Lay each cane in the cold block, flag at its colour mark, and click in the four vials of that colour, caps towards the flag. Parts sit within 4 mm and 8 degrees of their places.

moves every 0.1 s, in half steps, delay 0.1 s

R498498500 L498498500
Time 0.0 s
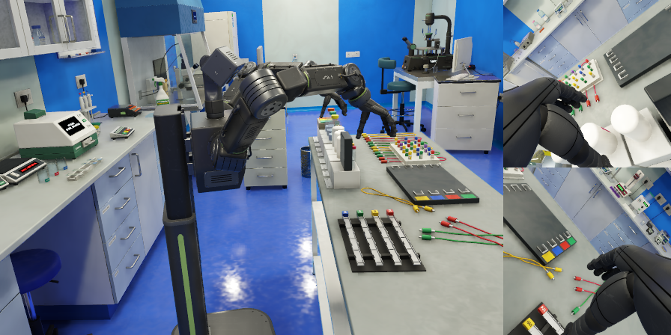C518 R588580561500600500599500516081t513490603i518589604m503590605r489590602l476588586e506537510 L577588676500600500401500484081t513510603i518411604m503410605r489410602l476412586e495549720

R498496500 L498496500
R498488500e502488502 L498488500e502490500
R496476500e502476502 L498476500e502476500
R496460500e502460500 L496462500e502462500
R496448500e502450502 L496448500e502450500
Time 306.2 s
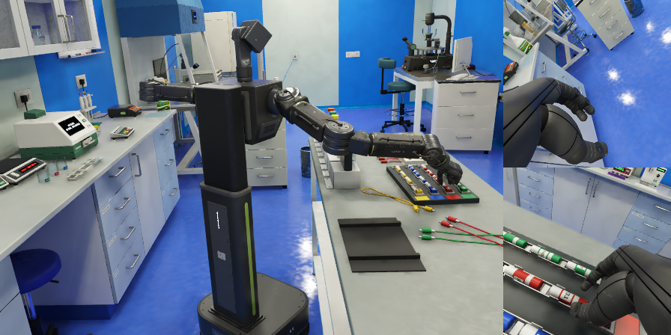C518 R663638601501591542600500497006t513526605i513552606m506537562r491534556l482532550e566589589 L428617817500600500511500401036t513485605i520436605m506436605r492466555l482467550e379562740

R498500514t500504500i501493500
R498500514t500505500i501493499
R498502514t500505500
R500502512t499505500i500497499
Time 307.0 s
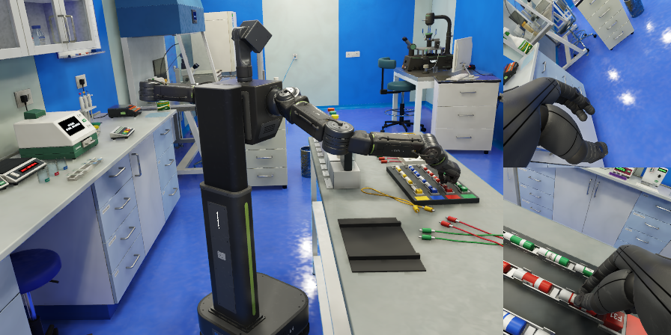C518 R663639605501591542600500497000t513534605i514544606m506537563r491534556l482532550e566589589 L428617817500600500511500401036t513485605i520436605m506436605r492466555l482467550e379562740

R500518502t500507498i501493498m500500497l501500498
R500524500t501508497i502492497m500500497r500500498l501500498
R500530500t501509497i502491497r500500498
R500530500t501510497i502489496m500500497r500500498l500500498
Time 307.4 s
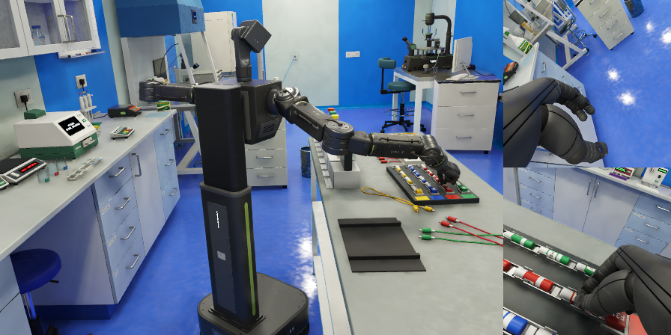C518 R663640605502590543600499497000t513534604i515543606m506537558r491534552l483532547e566590589 L427617817500600500511500401036t513485605i520436605m506436605r492466555l482467550e379562740

Rt500511496i501488495r500500498l500500498
Rm500500498r500500498
Rm500500498r500500498l500501498
hold
Rm500500498r500501498
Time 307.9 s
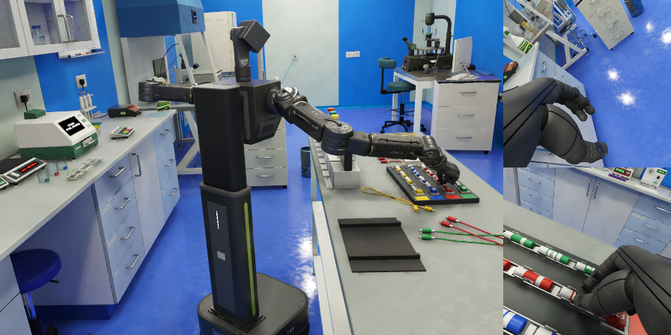C518 R663640605503590543600499497000t514534604i515543606m506537554r492534549l482533544e567590589 L427617818500600500511500401036t513485605i520436605m506436605r492466555l482467550e379562740

R502522502
R502488504496496502500t500504498i500496498m500500501r500500501l500500501
R504450514494494500500t499491500i498510500m500500505r500500503l500500503
R508430548486484494500t499481500i498519500m500499508r500499507l500499505
R510424588480474488500t499481500i498520500
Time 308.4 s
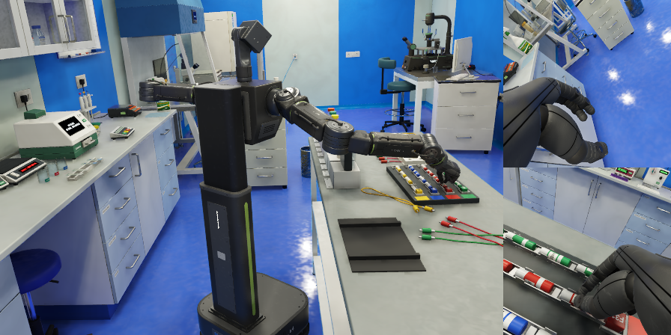C518 R664636607501592540600499500004t513527604i514551606m506537558r492534552l482533547e566587588 L428617817499600500511500401036t513485605i520436605m506436605r492466555l482467550e379562740

R510444624472466486500m499500504l500500503
R511468646470462484500t500495500e538470514
R513486654468460484500
R515494656468460482500
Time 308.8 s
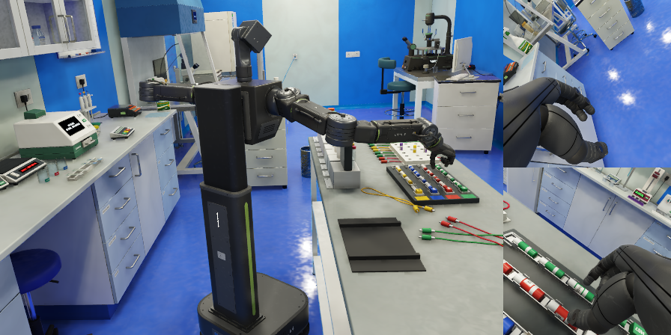C518 R665629626503597526598492519023t512515604i513564605m505537562r492533555l482533550e570582590 L428617817500600500511500401036t513485605i520436605m506436605r492466555l482467550e379562740

R515496656468460482500
R513494658470460482500
R513494658470460482500
R511496658470460482500
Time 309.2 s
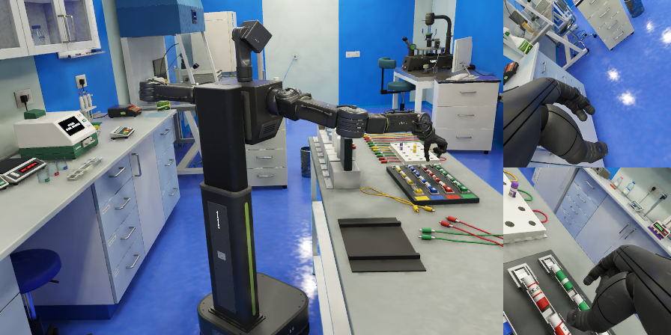C518 R668628646507599512592489538023t512515604i513564605m505537562r492533555l482533550e578578594 L428617817500600500511500401036t513485605i520436605m506436605r492466555l482467550e379562740

R513496656468460482500
R511496656468460482500
R513496656468460482500
R511496656468462482500
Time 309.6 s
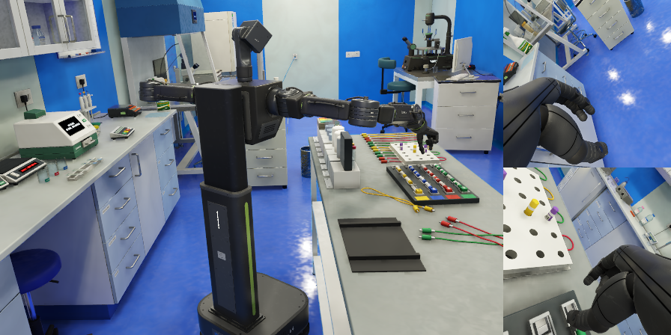C518 R671628672516599496579489560023t512515604i513564605m505537562r492533555l482533550e593572608 L428617817499600500511500401036t513485605i520436605m506436605r492466555l482467550e379562740

R511496656468460482500e572470616 Le500502500
R511496654468460482500e566470624
R511496654468460482500e558470632
R511500648470462482500e548476634
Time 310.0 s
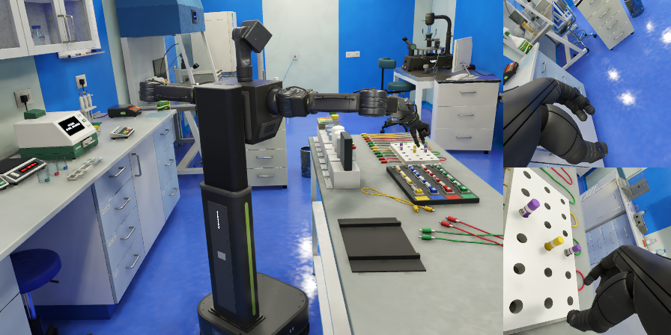C518 R673628693526595485566494575023t512515604i513564605m505537562r492533555l482533550e602569621 L428617818499600500511500401036t513485605i520436605m506436605r492466555l482467550e379562740

R508518624476470486500
R506534592486480490500
R502534554
R500522524498496498500
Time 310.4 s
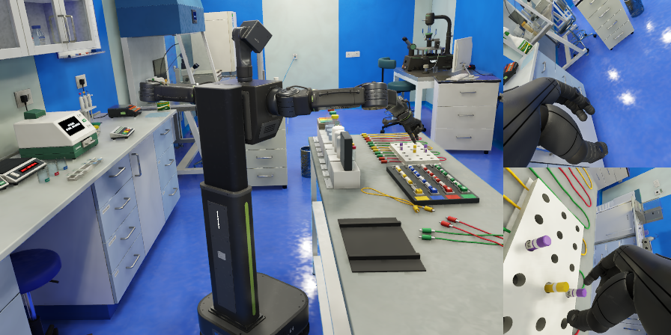C518 R675631712535591478553500585023t512515604i513564605m505537562r492533555l482533550e609567643 L428617818500600500511500401036t513485605i520436605m506436605r492466555l482467550e379562740

hold
hold
hold
hold
hold
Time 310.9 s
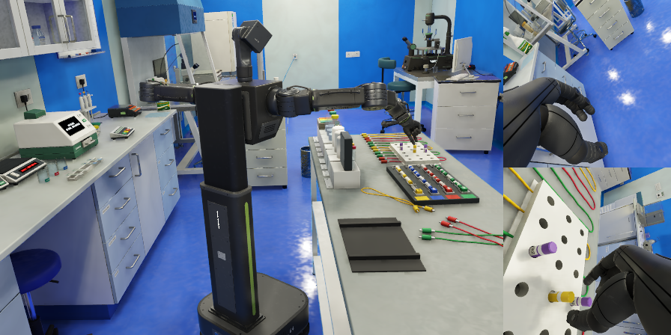C518 R675632713536591478553500585023t512515604i513564605m505537562r492533555l482533550e609567644 L428617818500600500511500401036t513485605i520436605m506436605r492466555l482467550e379562740

hold
R500498496
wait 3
R498512498t500503500i500497500
R496526498t500509500i500492500
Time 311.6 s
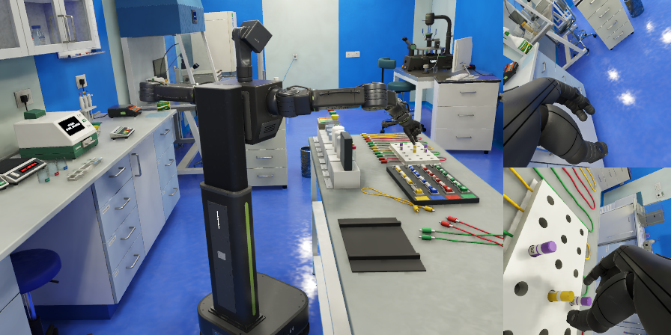C518 R675632713536591478553500585023t512515604i513564605m505537562r492533555l482533550e609567644 L428617818500600500511500401036t513485605i520436605m506436605r492466555l482467550e379562740

R496532498t500512500i500488500
R498530498t500511500i500488500
R498520498t500502499i500497499
Rt501507498i501493498m500500498r500501498l501500499
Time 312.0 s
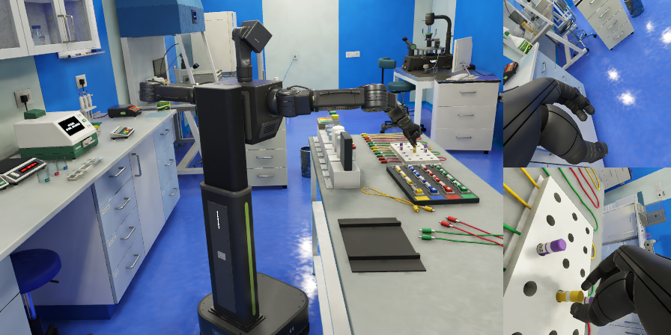C518 R675636713536591478553500585007t512525605i513554606m505537562r492533555l482533550e609569645 L428617818500600500511500401036t513485605i520436605m506436605r492466555l482467550e379562740

R498504498t500503500i500497500m501500500r500501500l501500500
Rt500499501i500500501r500500501
Rt501500500i500499500r500500501
Rt501504498i501495498m500500498r500500498l500500498
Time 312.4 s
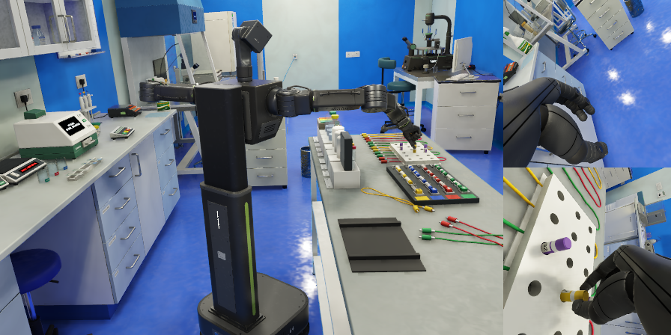C518 R675637713536591478553500585005t512527605i513552606m506537562r492534555l482533550e609569645 L428617818500600500511500401036t513485605i520436605m506436605r492466555l482467550e379562740

hold
Rt500507498i501493498m500500497
R498496498m500500497r500500498l500500498
R498472498r500500498
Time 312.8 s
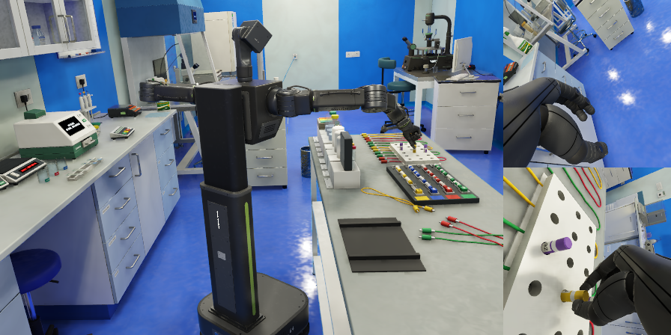C518 R675638713536591478553500585003t512528604i513550605m506537559r492534553l482533548e609569645 L428617818500600500511500401036t513485605i520436605m506436605r492466555l482467550e379562740

R498444496t501507499m500500497r500500498l500500498
R494414476508508504500r500500498l500501498
R486402452516516508500
R472420414524524512500m500500498r500501498
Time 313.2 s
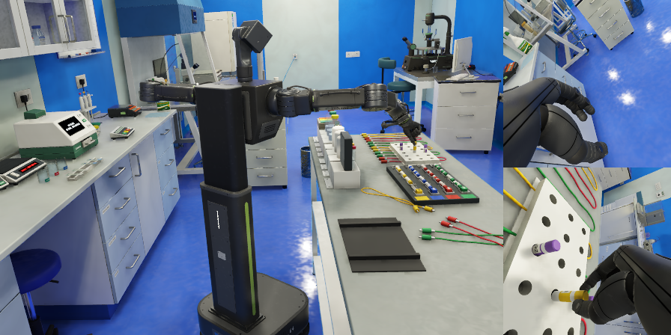C518 R674630712535591479554499584003t513528604i513550605m506537556r492534551l482534545e608566639 L428617818500600500511500401036t513485605i520436605m506436605r492466555l482467550e379562740

R462450382530530516500
R456478360534532518500
R455492350536534520500
R453498346536534520500r499501499l500501499
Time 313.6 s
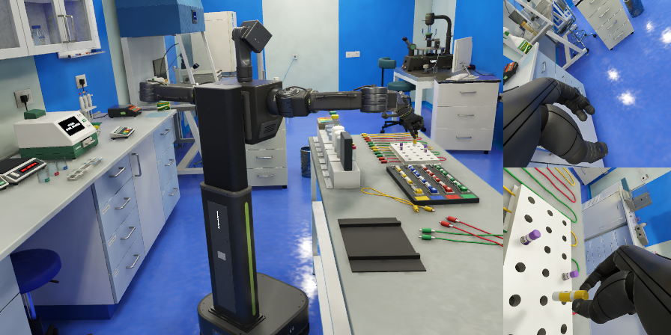C518 R670622698526596487565493576003t513528604i513550605m506537555r492535549l482534545e603568624 L428617818500600500511500401036t513485605i520436605m506436605r492466555l482467550e379562740

R451500346536534520500e402542372
R449502346534534520500e392548380
R449504346534536520500e384554392
R449506346536536520500e380554406
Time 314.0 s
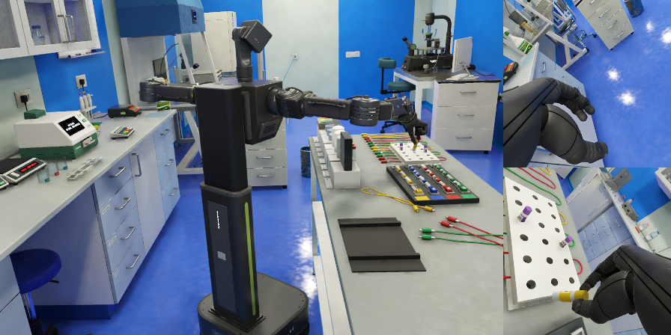C518 R662622673514599503579486559003t513528604i513550605m506537554r491536548l482535544e585575599 L428617818500600500511500401036t513485605i520436605m506436605r492466555l482467550e379562740

R451506346536536520500e378554420
R451504346536534520500e376548432
R451504346534534520500e378544444
R449504346534534520500e382542456
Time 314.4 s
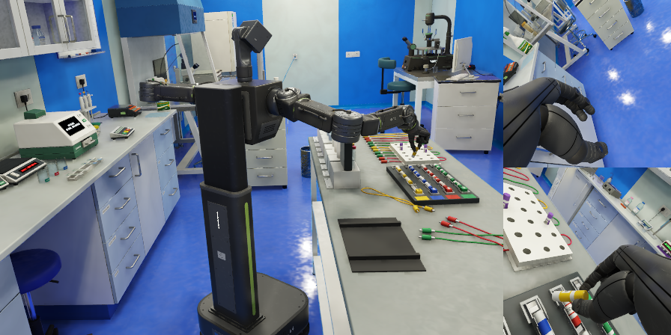C518 R655623653507598518589485543003t513528604i513550605m506537554r491536548l482535544e571582590 L428617817500600500511500401036t513485605i520436605m506436605r492466555l482467550e379562740

R449504346534534520500e390540468
R451504348536534518500
R451506348536534518500
R451508348536536520500
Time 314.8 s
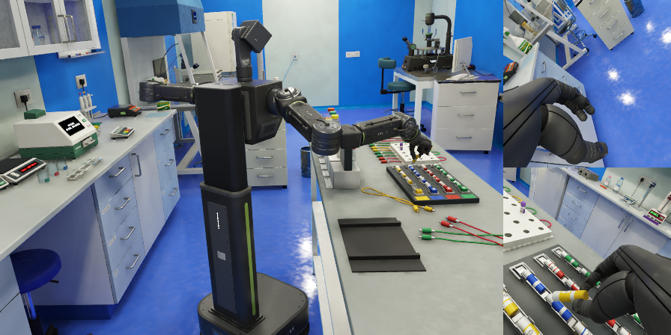C518 R646623627502593537597489521003t513528604i513550605m506537554r491536548l482535544e550589583 L428617817500600500511500401036t513485605i520436605m506436605r492466555l482467550e379562740

R451512352534534520500
R456534376530530518500e448534502
R466558406524524514500
R480570444516516510500
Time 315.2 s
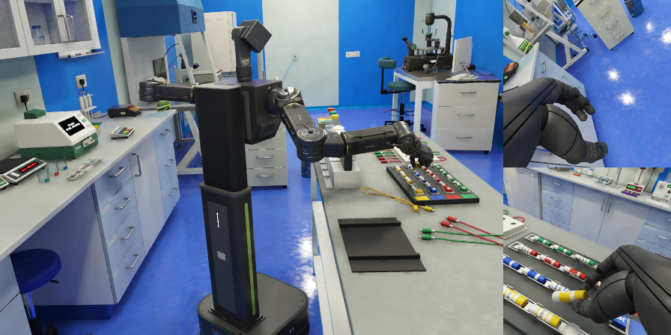C518 R639626606501585553600497503003t513528604i513550605m506537554r491536548l482535544e541594583 L428617817500600500511500401036t513485605i520436605m506436605r492466555l482467550e379562740

R490568472
R498558490
R500548498500502500500
R500540500
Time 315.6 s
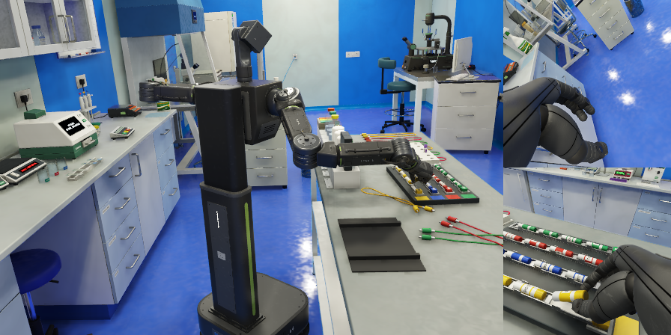C518 R637636601501582558600500498003t513528604i513550605m506537554r491536548l482535544e540599585 L428617817500600500511500401036t513485605i520436605m506436605r492466555l482467550e379562740

R500532502
hold
hold
hold
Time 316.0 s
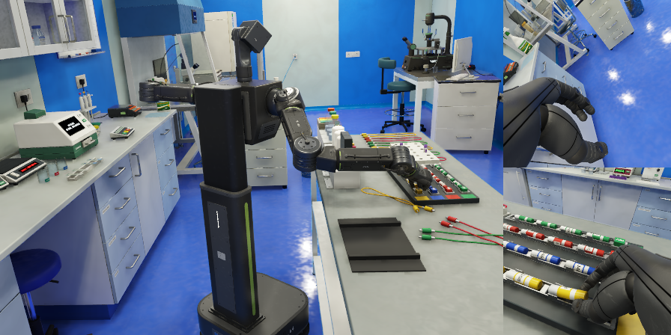C518 R637640601502582558600500497003t513528604i513550605m506537554r491536548l482535544e540600585 L428617817500600500511500401036t513485605i520436605m506436605r492466555l482467550e379562740

hold
hold
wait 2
R502502504
hold
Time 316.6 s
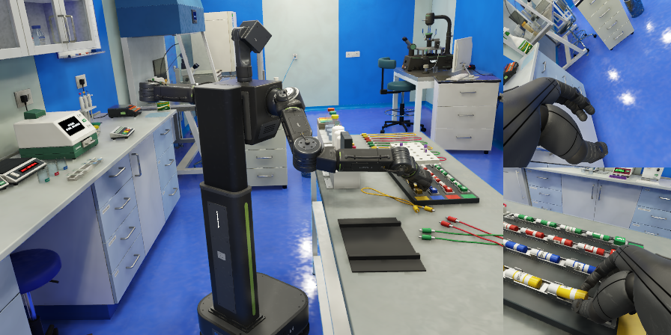C518 R637641601502582557600500497003t513528604i513550605m506537554r491536548l482535544e540600585 L428617817500600500511500401036t513485605i520436605m506436605r492466555l482467550e379562740

hold
hold
hold
R500502502t500503499i501497499
R500504502t500501500i500499500
